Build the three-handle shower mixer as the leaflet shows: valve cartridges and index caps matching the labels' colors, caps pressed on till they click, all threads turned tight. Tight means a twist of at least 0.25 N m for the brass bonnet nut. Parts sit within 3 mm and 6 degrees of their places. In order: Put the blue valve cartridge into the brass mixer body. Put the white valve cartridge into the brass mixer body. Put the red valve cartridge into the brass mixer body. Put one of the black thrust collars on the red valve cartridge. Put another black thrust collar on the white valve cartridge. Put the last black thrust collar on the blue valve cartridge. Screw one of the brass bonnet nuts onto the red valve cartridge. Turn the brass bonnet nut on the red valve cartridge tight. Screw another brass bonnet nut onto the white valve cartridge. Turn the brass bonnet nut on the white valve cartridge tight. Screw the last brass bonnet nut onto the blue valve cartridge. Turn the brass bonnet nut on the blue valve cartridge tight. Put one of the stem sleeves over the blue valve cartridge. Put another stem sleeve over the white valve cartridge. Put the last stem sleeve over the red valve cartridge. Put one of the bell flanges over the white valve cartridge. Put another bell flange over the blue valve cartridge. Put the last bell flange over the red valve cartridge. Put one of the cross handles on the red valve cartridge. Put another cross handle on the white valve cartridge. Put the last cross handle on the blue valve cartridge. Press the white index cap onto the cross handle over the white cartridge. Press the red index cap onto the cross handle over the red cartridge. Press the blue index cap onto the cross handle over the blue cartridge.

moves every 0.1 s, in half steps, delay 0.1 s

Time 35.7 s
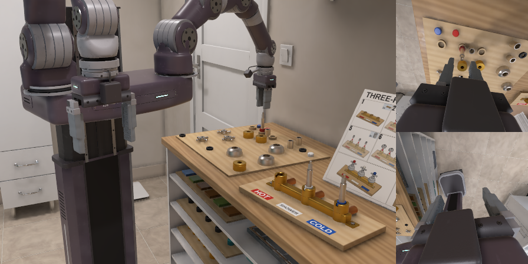C516 R454560431499600501424500436094e429447464 L565592643500600500540500408039e530489605

L500552498
L500552498
L500546498
L498538498
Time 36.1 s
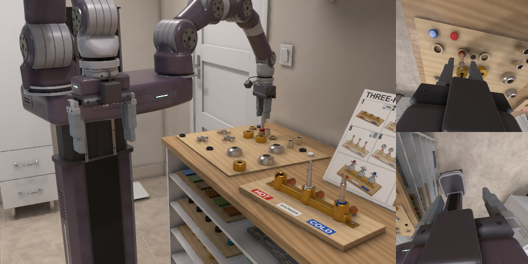C516 R454560431499600501424500436094e429447464 L566603643500600499540500408039e532496606

L498530500
L498522500
hold
L498500498
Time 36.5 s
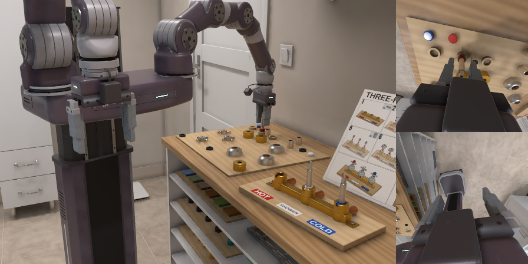C516 R454560431499600501424500436094e429447464 L566610643500600499540500408039e533502607

L498498498
L498498498500500500462
hold
hold
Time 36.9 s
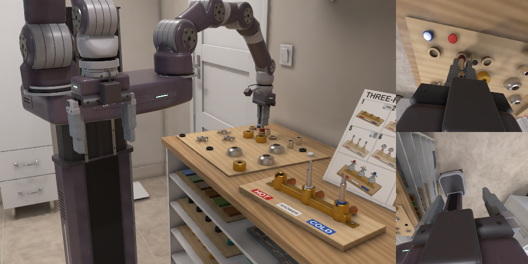C516 R454560431499600501424500436094e429447464 L566610643500600500540500409014e533502607

hold
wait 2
L498472500
L498446496
L497430476
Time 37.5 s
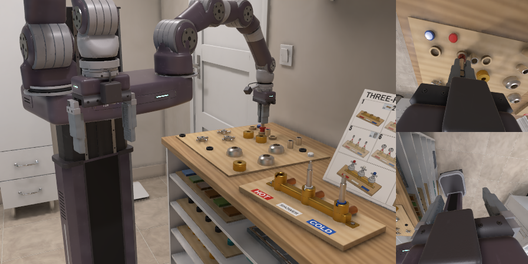C516 R454560431499600500424500436094e429447464 L566606643500600500540500408013e532501607

L495430449500498500500
L494448421
L492472401500496502500
L491484392
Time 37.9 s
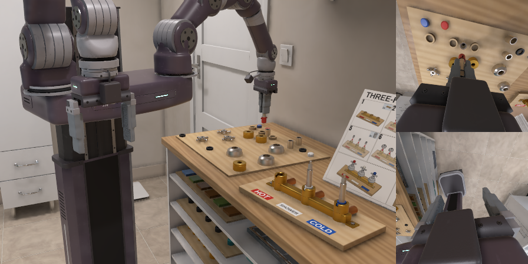C516 R454560431499600500423500436094e429447464 L565594631500600501542500409013e531486600

L491488390498498500500
L489488390498496500500
L489486392
L489486392498498500500
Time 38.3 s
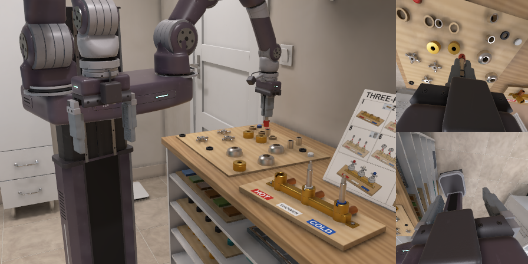C516 R454560431499600500424500436094e429447464 L563592608500600501544501410013e533476588

L491486390498496500500
Re500502500 L491488390e512472441
L491490390498498500500
L489494392498496500500
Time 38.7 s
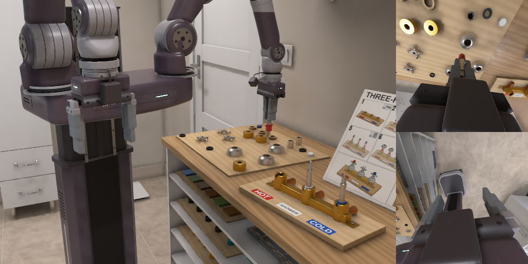C516 R454560431499600501424500436094e429447464 L562590585500600501546501411013e534470575

L489496392
L489498392498498500500
L489500390498498502500
L491502390498496500500
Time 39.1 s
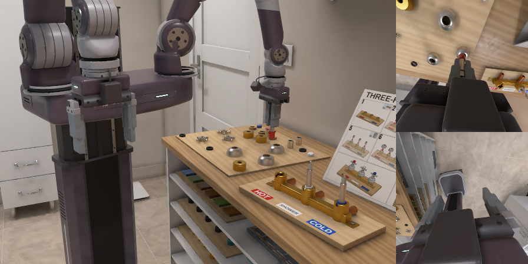C516 R454560431499600500424500436094e429447464 L560589562500600501548501412013e535467561

L491504392498496500500
L489506392496496500500
L489506392
L491506392498498500500
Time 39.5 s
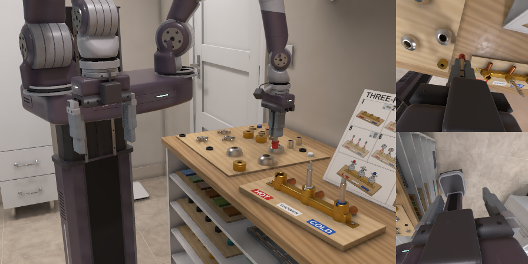C516 R454560431499600500424500436094e429447464 L558591539500600501551501414013e536467545

L491506394498496500500
L490506402
L492504409498498500500
L492502423498498500500
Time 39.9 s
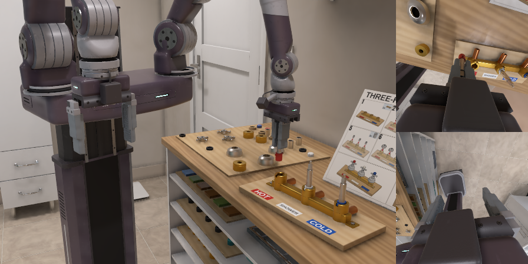C516 R454560431499600501424500436094e429447464 L557592518500600501552501415013e534470529

L495502437498498500500
L495502455
L495500469
L498498484
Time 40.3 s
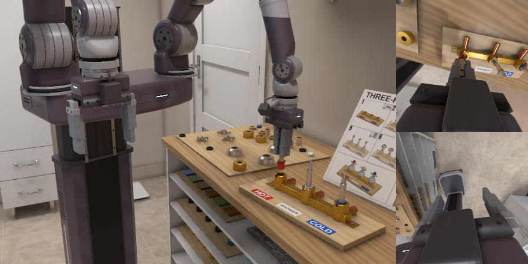C516 R454560431499600501424500436094e429447464 L556593506500600500553500415013e532472521

hold
hold
hold
hold
hold
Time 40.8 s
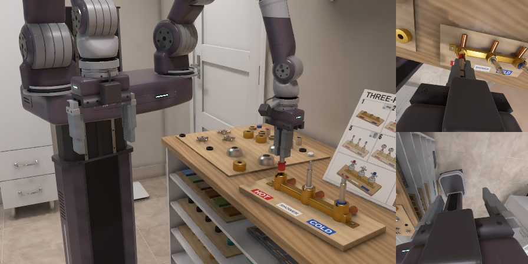C516 R454560431499600501424500436094e429447464 L556593504500600500553500415013e532472519

L498500504
hold
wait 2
L498504502
L496510502500502500500
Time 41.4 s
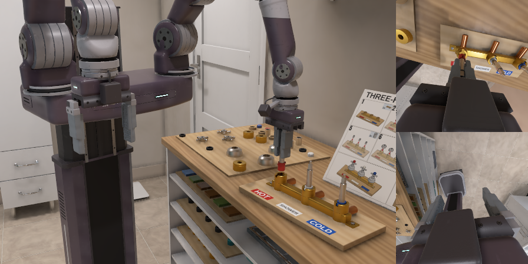C516 R454560431499600501424500436094e429447464 L556593505500600500553500415013e532472520

L496514500
L498514500
L500514502
L498512502
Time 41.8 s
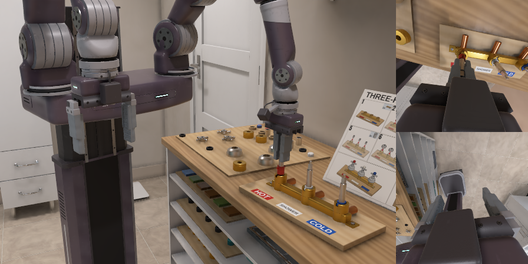C516 R454560431499600501424500436094e429447464 L555596504500600500552500415013e534475519

L498512502
L498514502
L498514502
L498512500
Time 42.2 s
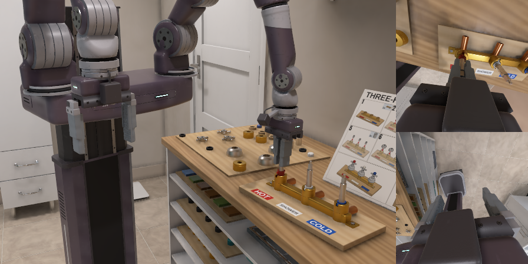C516 R454560431499600501424500436094e429447464 L556600505500600500552500415013e535477518

hold
L498500502
hold
hold
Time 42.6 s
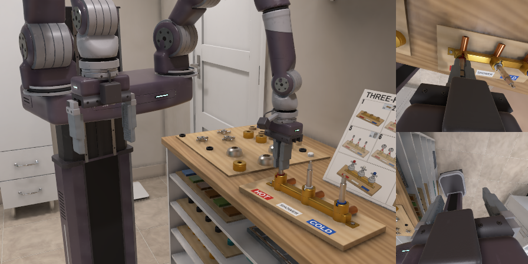C516 R454560431499600501424500436094e429447464 L556602504500600500552500415013e536479517

L498498502500500500525
hold
hold
hold
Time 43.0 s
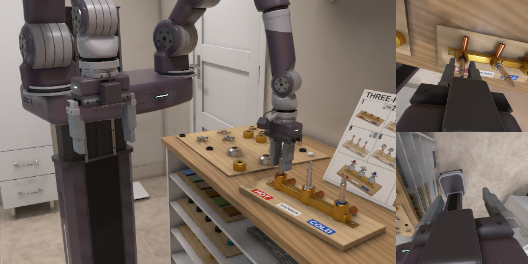C516 R454560431499600501424500436094e429447464 L555602505500600500552500415038e536479517

hold
hold
L500474500
L500444502
L497418508
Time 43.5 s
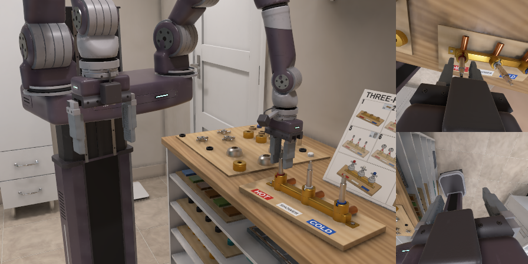C516 R454560431499600501424500436094e429447464 L556598504500600500552500415038e535477518

L492410519
L483432550
L475464584
L471488600
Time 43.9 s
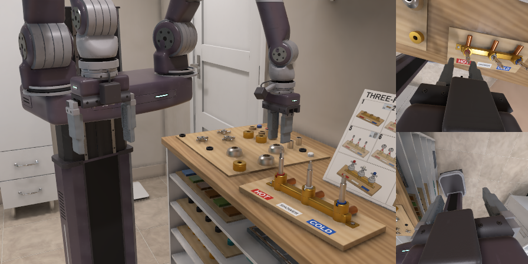C516 R454560431499600501424500436094e429447464 L553583512501600500552499415038e527464525

L471496606
L469498607
L467498607
L465500605
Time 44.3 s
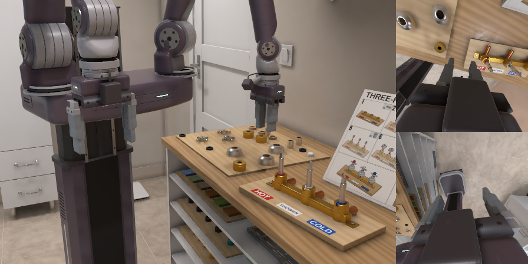C516 R454560431499600501424500436094e429447464 L548582534500600499552499415038e526459539

L465502605
L459506602
L453512600502500500504
L448518595e486512573
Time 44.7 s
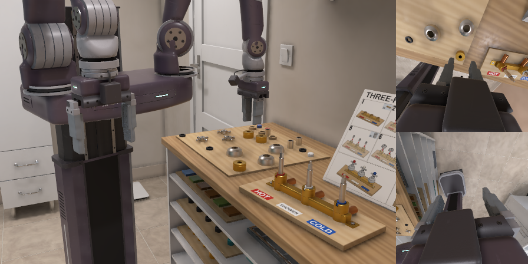C516 R454560431499600501424500436094e429447464 L540583556500600499552499415038e524458553

Re500498498 L442524590e470522571
L435530584
L431532577500500500500
L432534573
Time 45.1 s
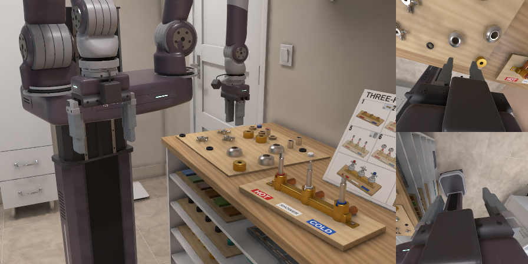C516 R454560431499600501424500436094e429447464 L528590574500600500552500415042e522462570

L432534575
L430534573
L432534573
L436532570
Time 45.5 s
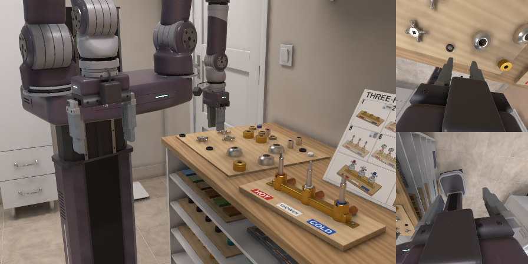C516 R454560431499600501424500436094e430447464 L513598590501600499552499415042e510471584

L441530564
L450524553
L457520544
L468514533
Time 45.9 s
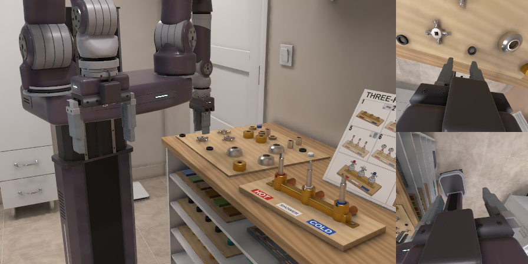C516 R454560431499600501424500436094e430447464 L501605602501600499552499415042e499478595

L478510522
L489504513
hold
hold
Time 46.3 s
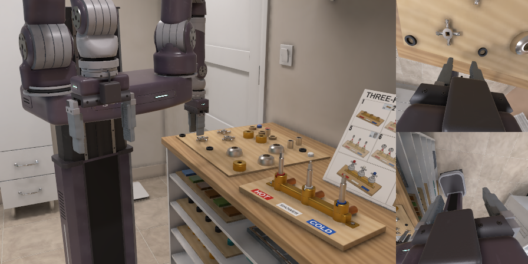C516 R454560431499600501424500436094e430447464 L498607606500600500552500415042e495481598

hold
hold
hold
L502498498
hold
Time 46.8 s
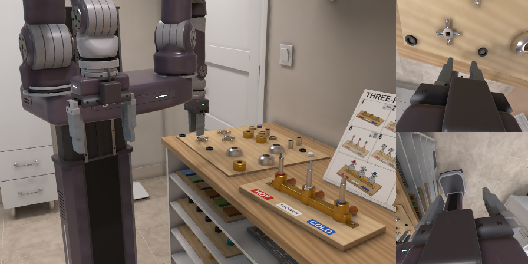C516 R454560431499600501424500436094e430447464 L498607606500600500552500415042e495481597

hold
hold
B496501499
B485504499
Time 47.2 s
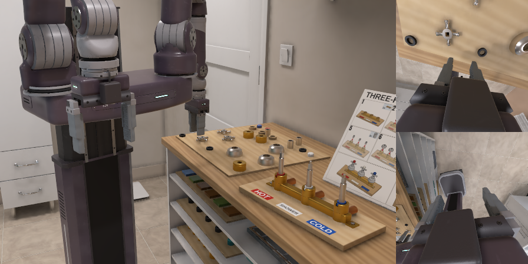C516 R454560431499600501424500436094e430447464 L498607606500600500552500415042e495481597

B470509500
B457512500
B449514499
B448515499
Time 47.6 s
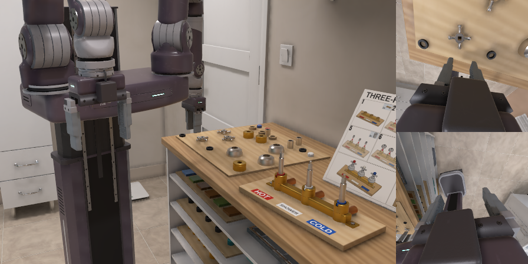C516 R450561440499600501423500436094e424447475 L494607616500600501552501415042e490481608

B453514500
L503498492500500500500 B464510500
B478506500
hold
